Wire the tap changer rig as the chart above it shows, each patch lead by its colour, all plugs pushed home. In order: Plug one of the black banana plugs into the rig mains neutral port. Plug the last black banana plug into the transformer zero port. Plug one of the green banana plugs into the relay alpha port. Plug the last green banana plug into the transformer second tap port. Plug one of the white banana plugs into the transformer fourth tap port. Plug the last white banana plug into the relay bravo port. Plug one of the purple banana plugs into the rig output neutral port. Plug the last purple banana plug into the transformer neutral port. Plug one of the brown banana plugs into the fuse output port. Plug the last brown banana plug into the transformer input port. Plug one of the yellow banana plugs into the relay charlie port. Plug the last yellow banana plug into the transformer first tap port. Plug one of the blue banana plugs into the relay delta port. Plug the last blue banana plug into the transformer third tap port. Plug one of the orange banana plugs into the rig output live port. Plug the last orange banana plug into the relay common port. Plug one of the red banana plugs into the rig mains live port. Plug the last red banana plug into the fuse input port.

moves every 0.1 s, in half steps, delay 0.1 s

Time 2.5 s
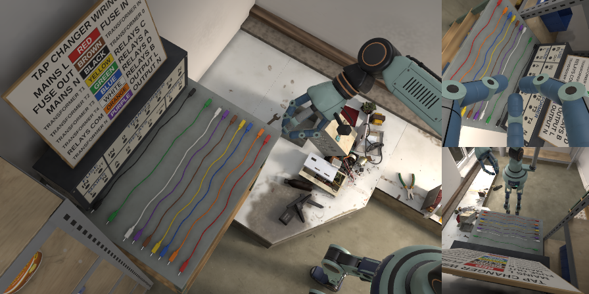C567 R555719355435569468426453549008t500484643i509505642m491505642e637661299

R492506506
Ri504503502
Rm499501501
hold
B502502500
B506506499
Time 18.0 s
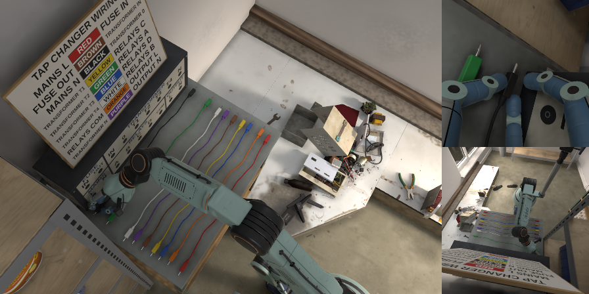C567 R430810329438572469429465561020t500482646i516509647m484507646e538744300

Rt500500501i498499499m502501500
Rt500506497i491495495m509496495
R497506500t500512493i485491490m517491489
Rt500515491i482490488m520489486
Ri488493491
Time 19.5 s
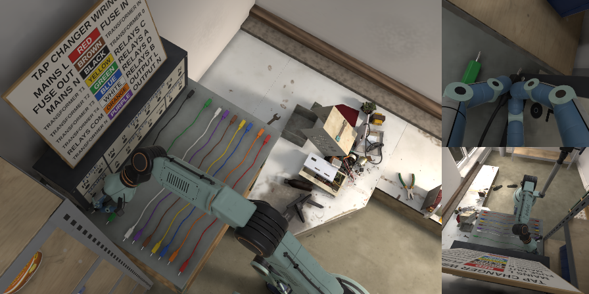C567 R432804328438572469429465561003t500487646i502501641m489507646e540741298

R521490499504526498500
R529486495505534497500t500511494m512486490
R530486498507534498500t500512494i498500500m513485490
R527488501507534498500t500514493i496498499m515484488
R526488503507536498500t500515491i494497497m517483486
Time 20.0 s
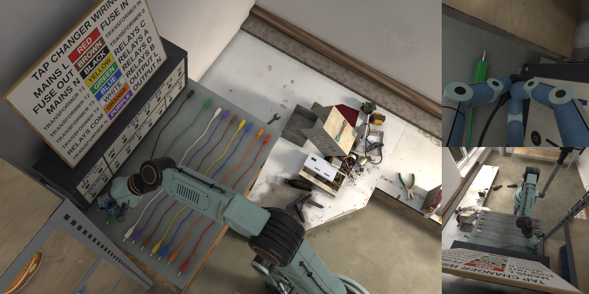C567 R437802328434574486444464574003t500486646i502501641m489506646e549730291

R521490506506536499500m517483486
R519494508506536502500i496498497m516483486
R519496512506536502500t499513493i500501500m513485489
R516494512505534504500i501501501m512485490
R515496514505536504500i500501500m513485489
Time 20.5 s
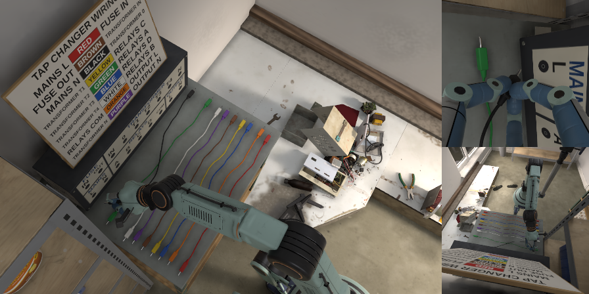C567 R443799331433573513471459587003t500486646i501501641m488505645e557723284

R515498514505536504500t499512494i502502502m512486491
R513498513505534504500t499513493i500501500m513485489
R512498514505534507500i501501501m512486490
R506500518507534508500t499514492i497498498m514484488
R498502519508534509500t499513493i499499500m513486490
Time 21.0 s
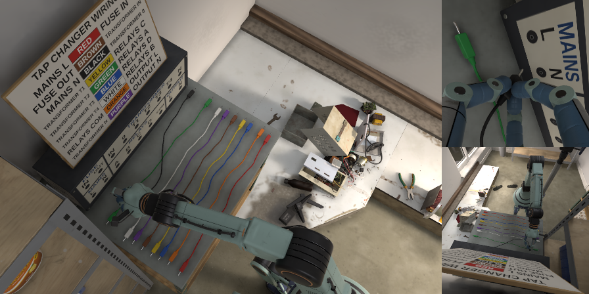C567 R447798335438569537502454589004t500486646i503502642m488505645e559720280

R490504520510532510500t499514492i497498498m514484488
R481504518513528513500t499516491i496497497m516483487
R483502512511518511500t499517490i495497496m517483485
R491500505505508507500m517483486
Rt499514493i499500500m514484489
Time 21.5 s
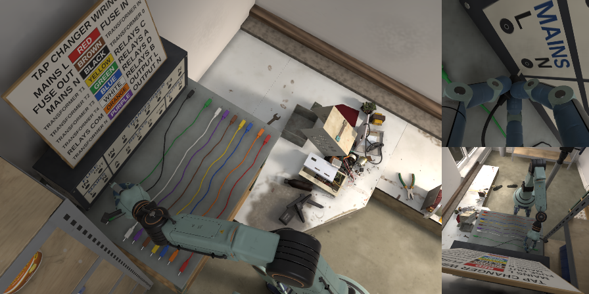C567 R444799340444559558528448581003t500486645i502501641m488505645e554723280

Rt499511495i503502502m510487492
Rt499512494m511487491
R499500502502496501500t499513493m512486491
R498500506500488503500t499510495i498499498m510491493
R497500508500488503500t500508496i499499499m508493495
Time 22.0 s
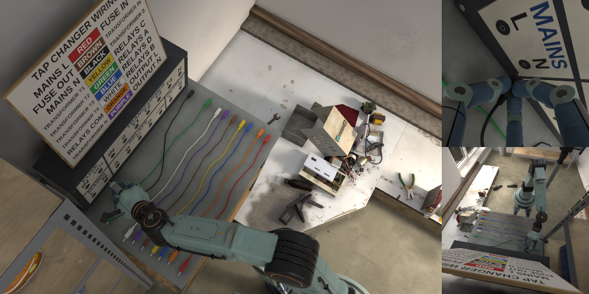C567 R444799340443558558529448580005t500486646i504503642m488505645e554723280

R495500506
R492500504
R492500504m508491495
R493500505
R492500507t499507496i503502502m507491495
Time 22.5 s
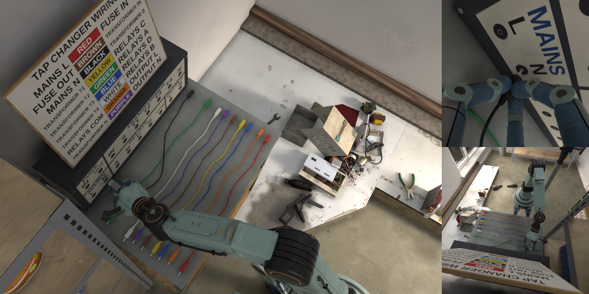C567 R442799342439557555525448582004t500486646i503502641m489506646e553724281

R491500505t499509496i500501501m509489494
Rt499511495i496498498m512488492
Rt499512494i493496495m514487490
Rt499513493i492495494m515486489
R498500503t499515491i492495494m517484486
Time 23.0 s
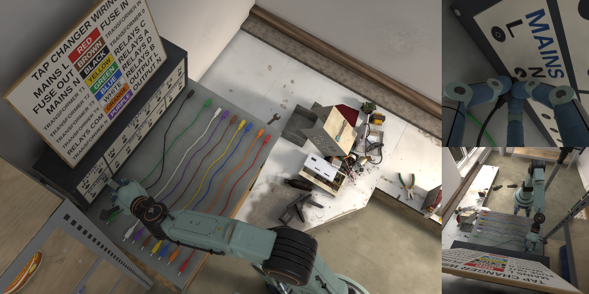C567 R441799342439557555525448582003t500487645i503502641m489506646e552724281

R502500501t499515492m517483486
R508502496t499515492i493496496
R512502494t499513493i497499498m514484488
R511502496t499511494i501501501m511486490
R506504499t499511494i501502501
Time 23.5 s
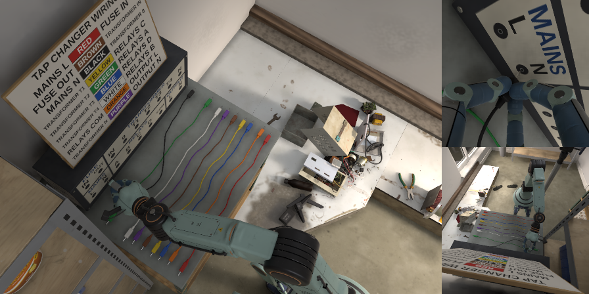C567 R442799342439557555526448582002t500487645i501501640m489506646e554723281

Rt499511494
Rt499511494
hold
hold
R499500502500498497500
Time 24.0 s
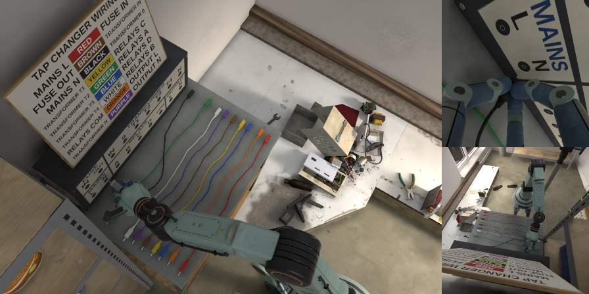C567 R443800342439557555525448582003t500487645i502502641m489506645e554723281

R496498502498494493500
R493498502497494495500
R493498502
R495500503
R493500505
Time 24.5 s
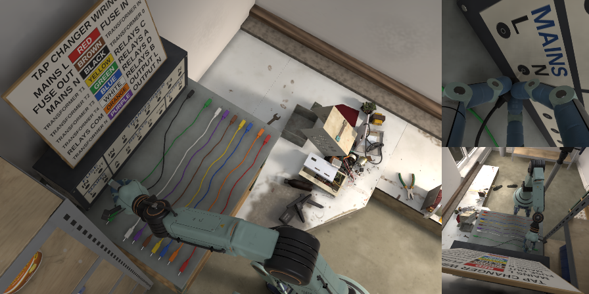C567 R442800342439560552521449583003t500487645i502502641m489506645e553724281

R492500507
R491500505
hold
R496500502
Rt499514493i494496496m514486489
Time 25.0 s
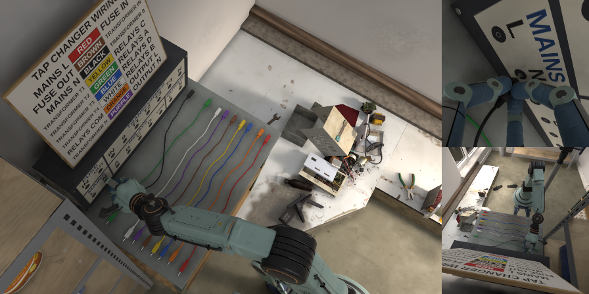C567 R440800343440560552521449583003t500487645i502502641m489506645e552725282

Rt499515492i492495494m516485488
Rt499516491i493496495m517483486
R499500502498500499500t499519489i491495493m520481483
R496500502498502496500t499519489i490494493m521481482
R492500504t499519489
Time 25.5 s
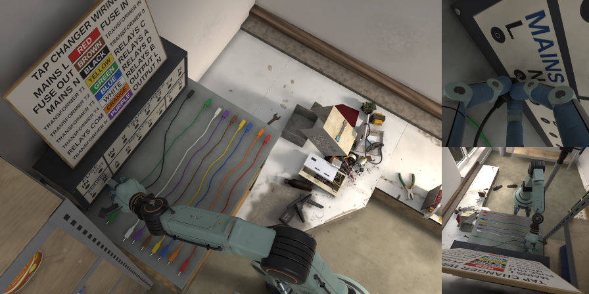C567 R440799343440561552521449584002t500487645i501501640m489506645e552725282

R491502505498500499500t499520488m521480482
R489504507t499520488i491495493
R488504509t499519489i491496494
R484506510t499519489m520482483
R483506512
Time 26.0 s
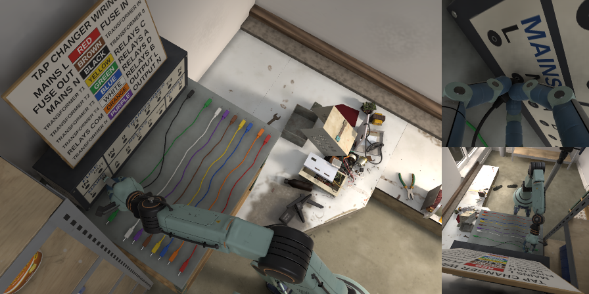C567 R439799344441562552521450584002t500487645i500500639m488505645e550726282

R484506510t499520488m521482483
R488506509
Rt500518489i489493491m525488483
hold
Rt500518490
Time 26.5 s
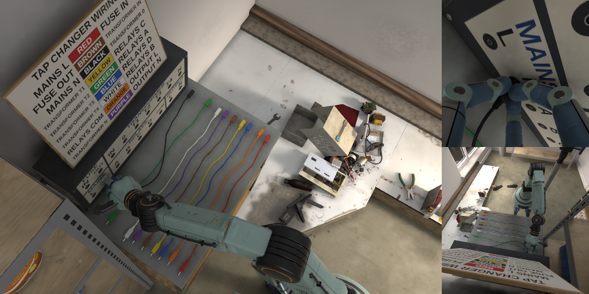C567 R438799345441562552521450584002t500487645i500500639m488505645e549727283

R493506505t500509496i495497496m512493493
R502502501t500499500i501500500m499499500
R503500500t500497500i502501500m497500500
R504500498t500500499i500501500m499498500
R509498495t500499500i502502501m498499500
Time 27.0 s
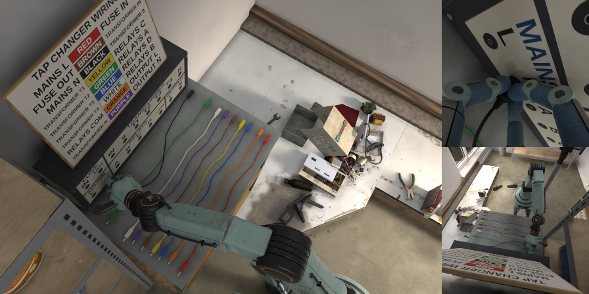C567 R438799345441562552521450584004t500485645i500500638m488507645e550726283

R513496493
R518488486t500498500i503501501m497501500
R525478481t500498500
R537468478498504499500i505503501
R550458478497512500500i509505504m498502500
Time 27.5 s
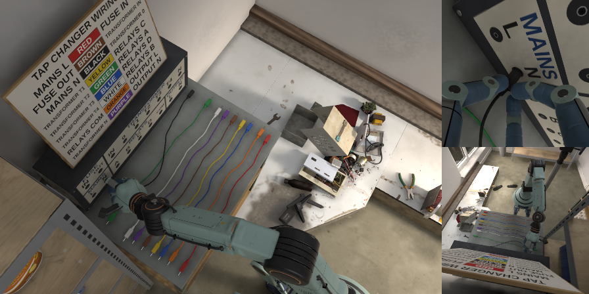C567 R442796342441562552521450584009t500482645i503502640m485507645e554723281

R559466503494516501500t500499501i511506505m499502501
R566484542494516501500t500499501i510505505m499502501
R568500569496516499500t500499501i507504504m499502501
R568504576496516499500
R568506579494516501500t500499500
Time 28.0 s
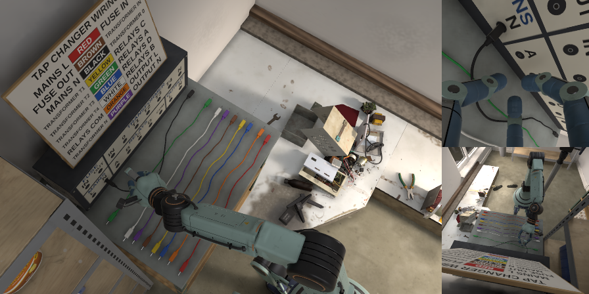C567 R459790348447564557532453582022t500480646i515509645m483509646e565717278

R568504579494518501500i501501500
R568504579496518499500
R566504577496516499500
R566504577494516501500i501500500
R566504577497516500500
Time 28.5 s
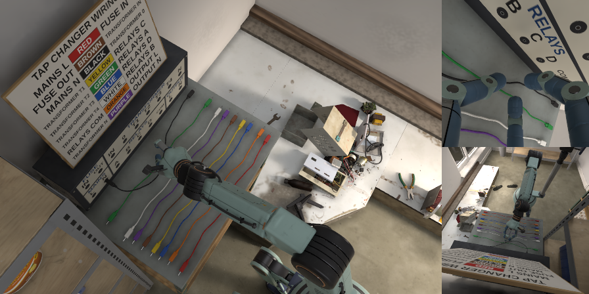C567 R478791369456566561545458579024t500480646i517510646m482510647e568717280

R565504582497516500500
R560504585496518499500
R551508591494518501500
R540508595494518501500
R528508593496518499500
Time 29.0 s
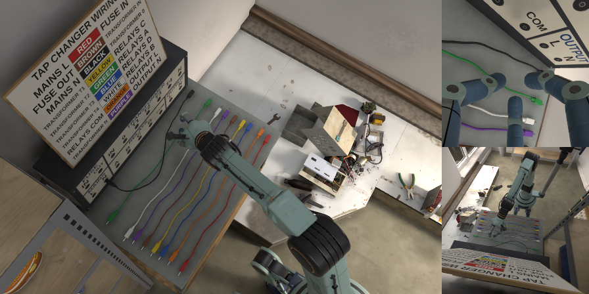C567 R495793392465569563557462573025t500480646i518510646m482510647e566720288

R518508588497518500500
R510506574497516500500
R506506561497512500500
R502504540499508502500
R499502517
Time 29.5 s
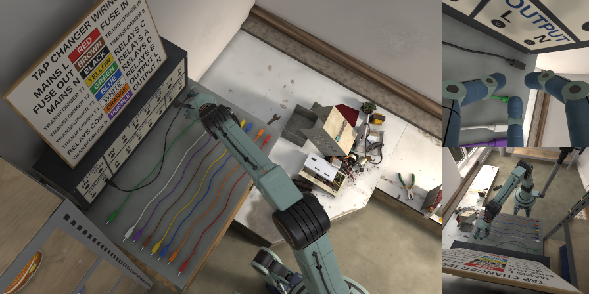C567 R500795415475572564567465566025t500480646i518510646m482510647e561729302

hold
hold
R499502504t500498500i501501500m498501500
R496514525504502501500t500496500i503502500m496502500
R491528547510506503500
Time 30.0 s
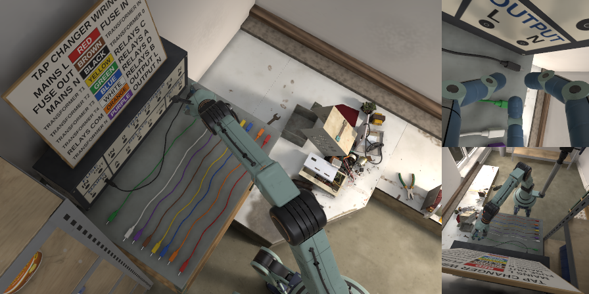C567 R500795417475572565568465564025t500479646i518510646m482510647e560730304

R487538559512508504500
R488538557510506503500m499501500
R493536545509504502500
R493532532508504503500
R494526518
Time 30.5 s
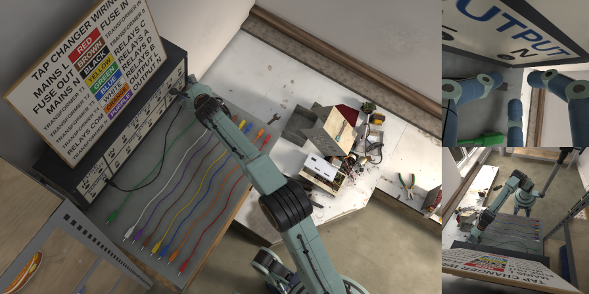C567 R497804431477566572572462558032t500476646i521512646m479512647e555740314

R496522505
R498512499500494500500i502500501
R497504498500488500500
R499500494500480500500i503500501
R499500492500470500500i504499501
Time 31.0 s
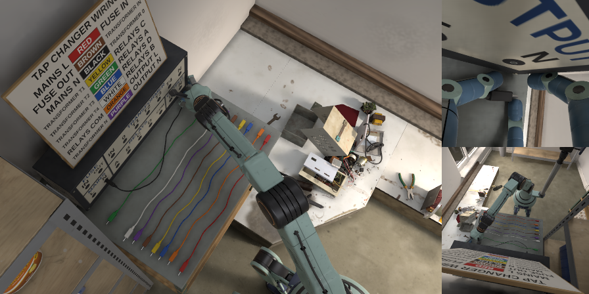C567 R496809433474564572571462559032t500476646i519513646m479512647e555742316

R500500490500466500500
R499502492501466498500
R497500490501464498500i504499501
R497500490498462499500
R497500490500462500500t500499501
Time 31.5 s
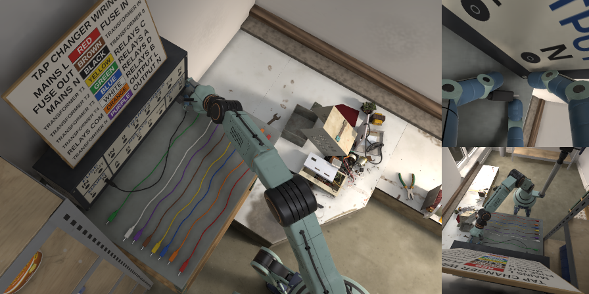C567 R496809430455564562550461577032t500476646i521512647m479512647e559740316

R497500490500464500500
R499500492500468500500
R498500493499474502500i501500500
R498496496499486502500t500499500i498501499
R500490500500498500500t500503500i495499499m503498500
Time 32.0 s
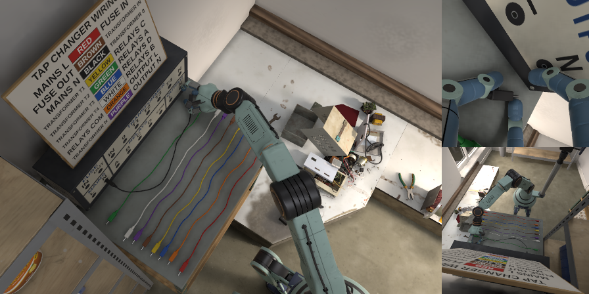C567 R495809427438564545525462589034t500476647i524512647m479512647e563742321

R502480497498514499500t500506498i492497497m506496498
R504472495497526498500t500503500i498499500m502499500
R505474484497532498500t500504498i495497498m505497498
R508484473495534496500t500500501i500500501m500500501
R510488467494534495500t500503499i496498499m504498499
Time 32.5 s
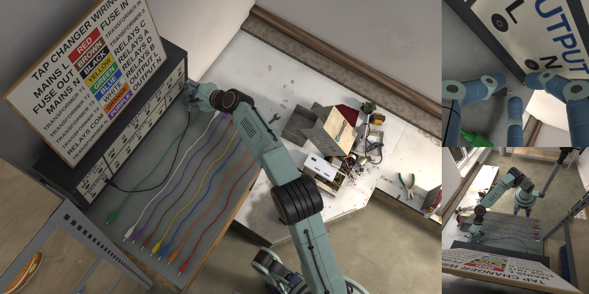C567 R496804425446566552537463585025t500480646i518510646m482510646e562737315

R510490467493532492500t500499501i501501501m499501501
R509492466492532494500i501501501
R509492469494532495500t500498501m498501501
R509492479495524496500
hold
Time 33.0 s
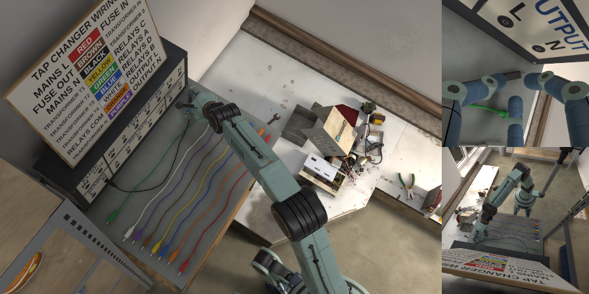C567 R499801417466571562559465573024t500480646i517510646m483510646e561731305

hold
hold
R490510520500514500500
R480520538500528500500
R478530541501528498500
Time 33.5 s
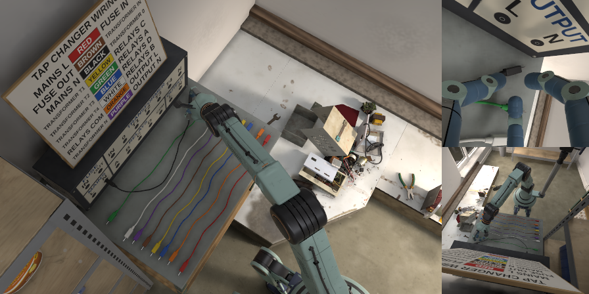C567 R499801417472572563565466568024t500480647i517510646m483510647e559732306

R484532530503522500500
R492532517502512501500
R498528506
R499518502
R500510500
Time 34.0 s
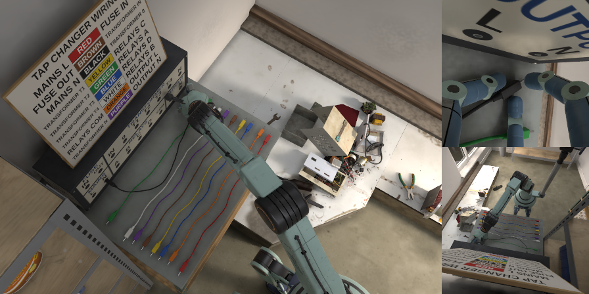C567 R496809424483572567575465556024t500480646i517510647m483510647e553740312

hold
Rm499500500
Rt500503501i496498500m504497500
hold
Rt500503501i496497500
Rt500503501i496497500m504497500
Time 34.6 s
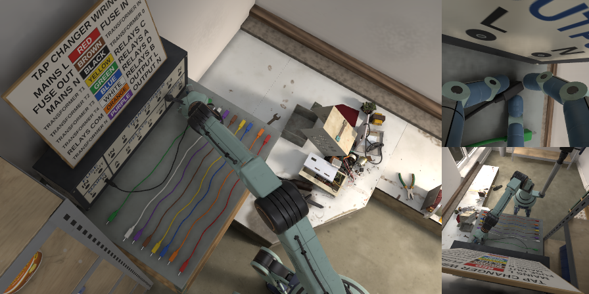C567 R495810424483571568575465556017t500485646i515509647m486509647e553740312

Rt500499500i499499499m501499499
Rt500505497i492496495m509494495
Rt500511493i485492490m516489489
Rt500515492i482490488m520487487
Ri488493492m517486488
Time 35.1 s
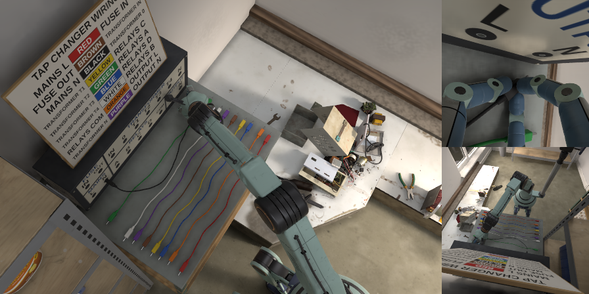C567 R496810424483572568575465556006t500487645i507504642m490509645e553741312

R500494500i490494494
R501484498m517485487
R501472496t500511495i495497498m514486490
R501466493t500508496i499499500m511488492
R501478496m511487492
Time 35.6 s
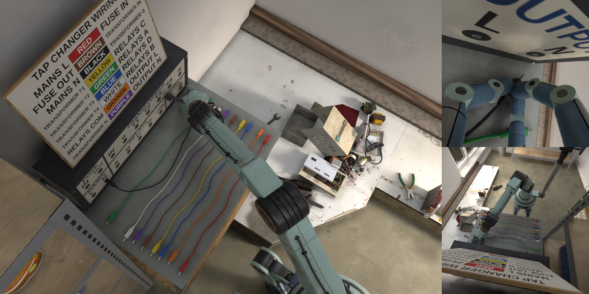C567 R496807424483572568575465556003t500488645i503502641m490508646e554739311

Rm511487491
Ri499500500
hold
R502498494t500509495m510486491
R511494473500496500500
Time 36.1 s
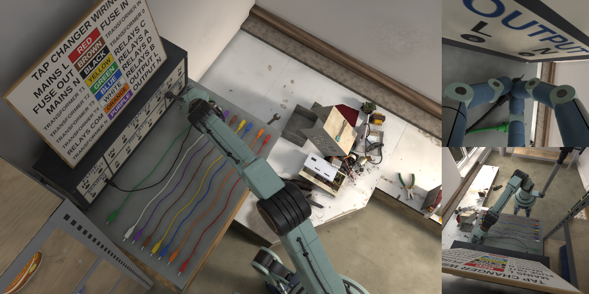C567 R496804423483572568575465556003t500488645i503502641m489508646e554739311

R519486449502490501500
R521478428502484501500
R518474415502480501500t500511495m511485490
R504470407502474501500t500512494i496498498m513484489
R487466406502472501500t499514493i495497497m515482487
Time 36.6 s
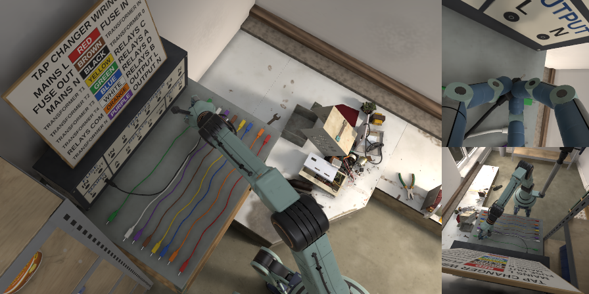C567 R500800408475570566569465564004t500487645i503502641m489507646e561726298

R467464413502472501500t499515492i494496496m516482486
R452462419502470501500t499515492i494497496
R439462422502470501500t499515492m516482486
R436462427502470501500
R433460430500470503500i496498497m516481485
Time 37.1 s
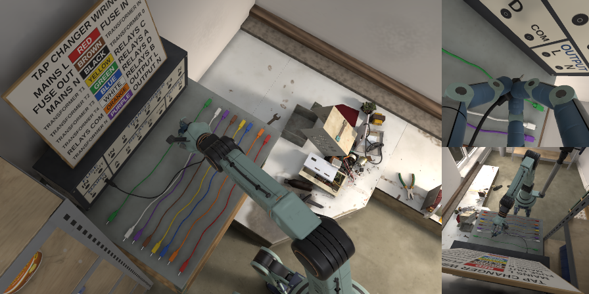C567 R490790385457568559550463579003t500488645i502502641m489507646e569717284

R432460431500468503500
R432462429502468501500
R432462434503470502500
R433472455502474504500t499516491i497498498
R432488480500478503500
